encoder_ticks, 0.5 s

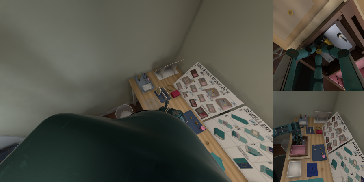R joints 31 -4 109 42 -107 93, 342 -72 824, 0 0 -100, -38 -93 0, 18, tips 0 -17 153, 15 9 153, -15 9 152. Torso joints 730. Base. Camera 88 30 1607, 43 22 -88, 45 -89 0
2395,2002,3287,2523,835,3111,18,0,-17,153,15,9,153,-15,9,152,730,0,0,2048

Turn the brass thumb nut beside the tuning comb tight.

2395,2002,3284,2522,838,3111,6,0,-10,151,8,5,151,-6,3,151,730,0,0,2048
